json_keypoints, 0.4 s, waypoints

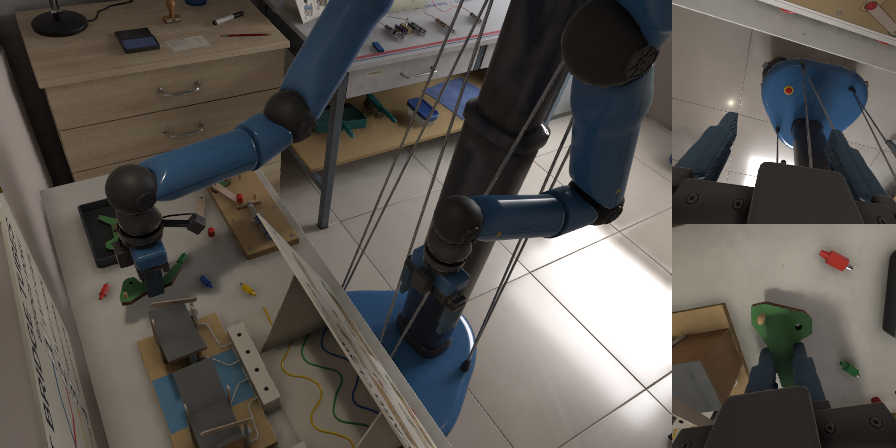R 622 -100 70, 1 0 -100, -8 -100 0, 21. L 223 190 70, 0 0 -100, 0 -100 0, 94. Base. Camera 750 521 838, -46 -54 -71, -82 57 10
{"right": {"points": [621.2, -100.4, 190.4, 623.9, -79.8, 70.4, 620.6, -120.8, 70.4]}, "left": {"points": [222.7, 190.1, 190.2, 222.6, 133.0, 70.2, 222.6, 247.0, 70.2]}, "base": [0.0, 0.0, 0.000]}

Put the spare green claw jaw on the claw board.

{"right": {"points": [524.9, -182.5, 195.6, 518.3, -166.3, 75.6, 531.8, -199.2, 75.7]}, "left": {"points": [222.5, 189.6, 190.5, 222.5, 132.6, 70.5, 222.5, 246.6, 70.5]}}
